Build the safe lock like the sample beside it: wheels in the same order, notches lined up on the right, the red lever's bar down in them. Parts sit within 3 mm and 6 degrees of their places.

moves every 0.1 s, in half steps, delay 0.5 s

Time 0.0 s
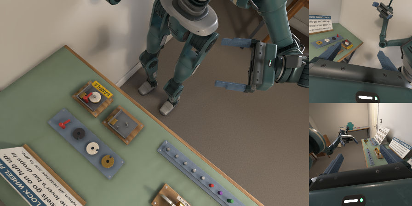C566 R487578358574510434435491425110e473634426 L556601328406524523518479596110e640632368

hold
B500501499
B500504496
B501508493
B501511489
B501515485
B502519482
B502522479
B502525475
B503528472
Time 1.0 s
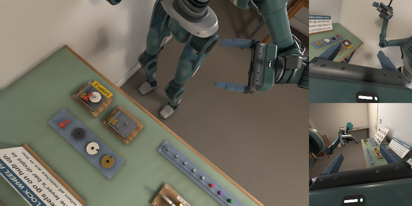C566 R487578357574510433433491426110e475634425 L555601326406524524519479596110e640632364

B503531470
B504533468
B504535466
B504537464
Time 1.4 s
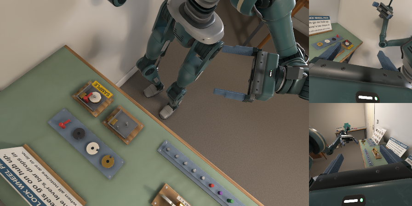C566 R488578354570510429429491430110e480634423 L554602320407524529524479595110e641632352

B504538463
B504539462
B504539462
B504539461
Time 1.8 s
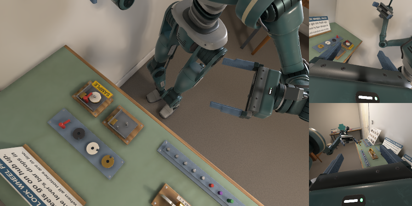C566 R489578350563510423423491436110e487634419 L552601310410524538533479592110e641632333

B505539461
B505539462
B504538463
B503537464
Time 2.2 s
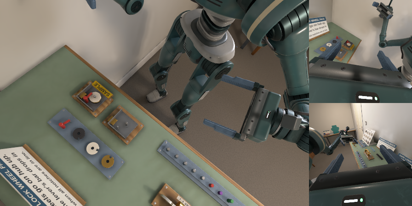C566 R489578345554510416417491445110e496634413 L548601298415524547543479588110e639632310

B503535466
B504533468
B504530470
B503528473
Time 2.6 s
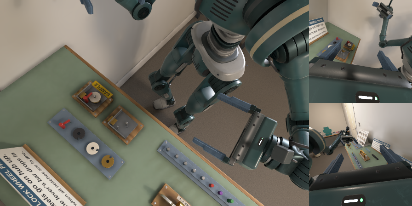C566 R489578339544510411411491455110e503634407 L542602286421524557553479582110e634632288

B502525476
B502522479
B502518482
B501515485
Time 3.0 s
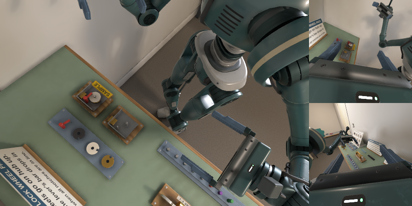C566 R489578334535510407407491464110e509634401 L536601276427524564561479577110e628632270

B501511489
B500508493
B500504496
hold
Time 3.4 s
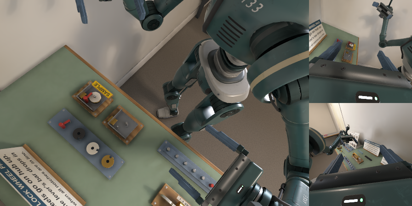C566 R488578331528510405405491471110e513634396 L531602269432524569566479572110e623632258

hold
hold
hold
L486508502497496499460
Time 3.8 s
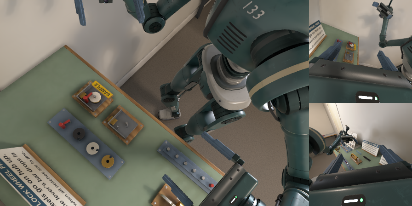C566 R488578329526510404404491474110e514634394 L529602267434524571568479570110e621632253

L469520508495492497460
L442538517490484495460
L421554522487478492460
L411562525486474488500
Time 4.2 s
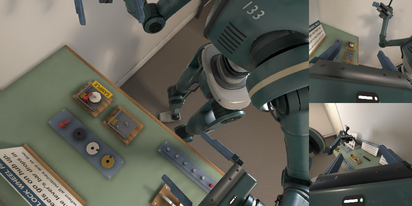C566 R488578330525510404404491474110e514634394 L529601267434524571568479570110e621632253

L409566523485472486500
L411568523486472488500
L413568522486472488500
L416568521487472485500e427502469
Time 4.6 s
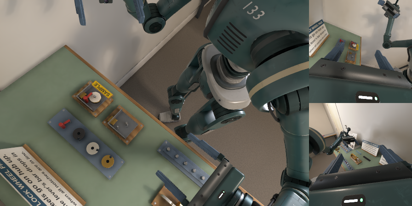C566 R488578330525510404404491474110e514634394 L520607269429529564561481577084e619631251

L420568520486472483500e413526492
L422568519488472483500
L425566520491472484500
L429566521490472482500
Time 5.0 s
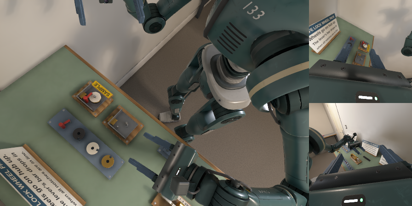C566 R488578330525510404404491474110e514634394 L501622274422542546544484588058e611627243

L433566522490472482500
L437564525492472482500
L441562525494472481500
L448554527494476483500e424508533
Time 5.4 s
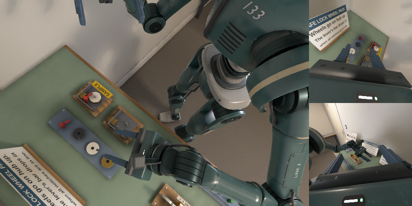C566 R488578330525510404404491474110e514634394 L484636278420555526524488596058e592635245

L456548527497478484500e420460467
L459550522498478486500e411430440
L456556521497476484500e405434468
L456558527498474482500e407458511
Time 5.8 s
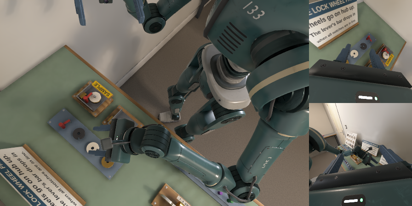C566 R488578330525510404404491474110e514634394 L470650283425566507503493600058e574644258

L460552532500476481500e420478539
L469544529499482485500e441492544
L483528518499488492500e466496530
L492516509501494496500e483498514
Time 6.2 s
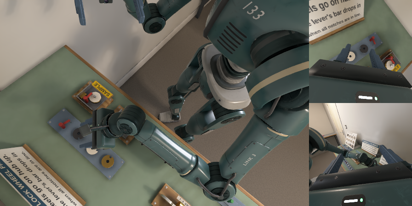C566 R488578330525510404404491474110e514634394 L460661289433574493485496599058e555634252

L497506503e492494502
L499504503e494492496
Le493488492
hold
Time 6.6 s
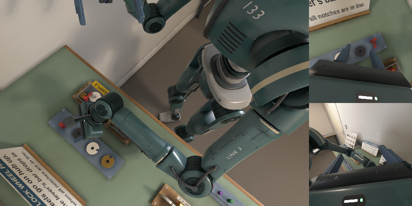C566 R488578330525510404404491474110e514634394 L452671294444581482470500595058e542631259

hold
hold
L500500500500494500500e494494500
L499504498500488500500e488492502
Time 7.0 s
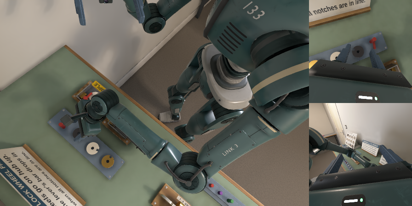C566 R488578330525510404404491474110e514634394 L451673295445582481468500595058e541630259

L501512497500480500500e484492509
L503522495500472500500e485498518
L501530496500476500500e485498518
L499536498502484499500e489498512
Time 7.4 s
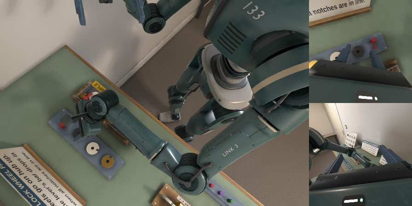C566 R488578330525510404404491474110e514634394 L452673295446582481468500595058e540629259

L499528498e494498506
L501518502500498500500e497500503
Le496496499
L500502500
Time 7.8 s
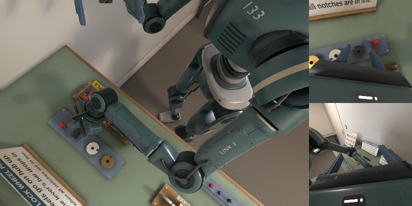C566 R488578330525510404404491474110e514634394 L452676294449582473453500588058e537628261

hold
L502502499
L500502500500500500479
L500500500
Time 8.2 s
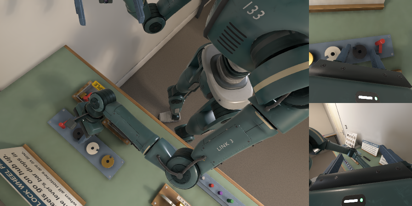C566 R488578330525510404404491474110e514634394 L452681294451582471448500586058e536627262

hold
hold
hold
hold
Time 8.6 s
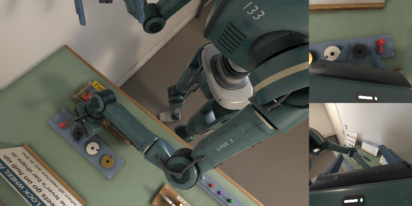C566 R488578330525510404404491474110e514634394 L452681294451582471449500586057e536627262

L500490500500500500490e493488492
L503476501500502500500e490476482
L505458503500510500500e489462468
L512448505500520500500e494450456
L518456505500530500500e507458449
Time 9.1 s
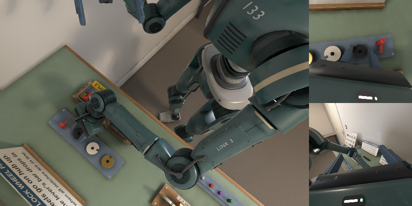C566 R488578330525510404404491474110e514634394 L452681294451582471448500586043e536627262

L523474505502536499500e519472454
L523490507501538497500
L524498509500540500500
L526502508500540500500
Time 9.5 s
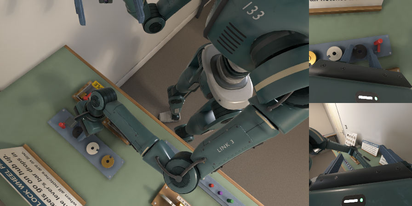C566 R488578330525510404404491474110e514634394 L453675294449582473453500588044e534620256

L526500508500540500500
L526500508500540500500
L526500508500540500500
L526500508500540500500
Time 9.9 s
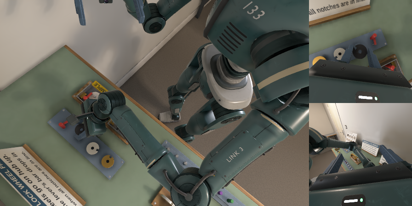C566 R488578330525510404404491474110e515634394 L457670296444582487477500597043e539615247

L525500507500540500500
L525500507500540500500
L525500507500540500500
L526500508500540500500
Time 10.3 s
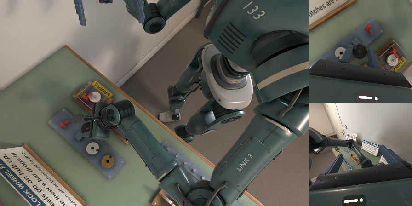C566 R488578330525510404404491474110e515634394 L463670298443582504507500600043e545612240

L526500508500540500500
L526498508500540500500
L527500506499540498500
L527500506500540500500
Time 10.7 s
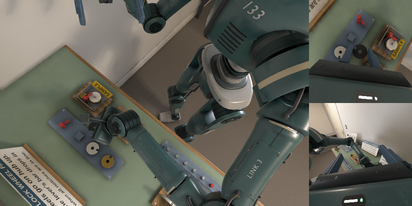C566 R488578330525510404404491474110e515634394 L468670299446582520535500593043e549608235

L525500507500540500500
L528502508500540500500
L528502508500540500500
L528500508500540500500
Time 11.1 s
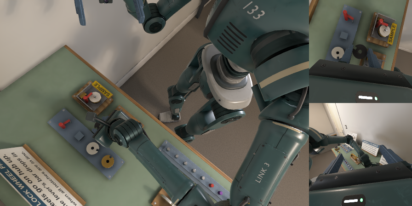C566 R488578330525510404404491474110e515634394 L474670301455582535561500579043e551603232

L527500506500540500500
L527500506498542501500
L529500505498542501500
L528500508500540500500
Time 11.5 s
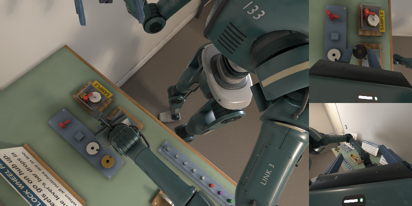C566 R488578330525510404404491474110e515634394 L480670303467582547581500558043e552601230

L528502508500540500500
L528502508500540500500
L527500506499540498500
L527500504499538498500
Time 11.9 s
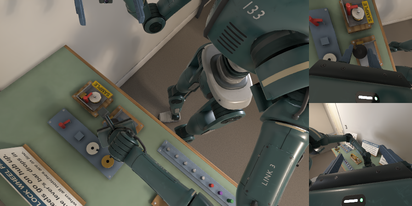C566 R488578330525510404404491474110e515634394 L486670304482582555595500532043e552601230

L525500505500536500500
L518500505500526500500
L511498503500516500500
L504500501500508500500
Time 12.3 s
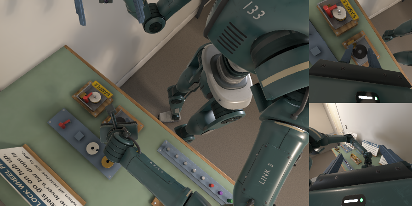C566 R488578330525510404404491474110e514634394 L492670305498582558600500503043e550602232

L502500499500504500500
hold
hold
hold
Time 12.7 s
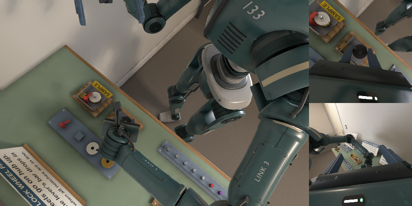C566 R488578330525510404404491474110e514634394 L496670306512582557598499481043e548602233

L500502500
L500506500498502501500
L502510499
L503510501499502498500
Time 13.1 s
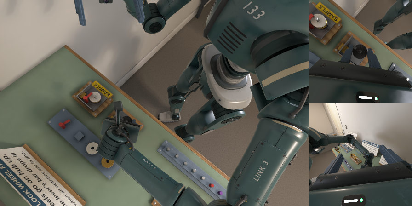C566 R488578330525510404404491474110e514634394 L497670306513582556598499478043e548603233

L503510501
L500510500
L499510498
L500510500
L500510500
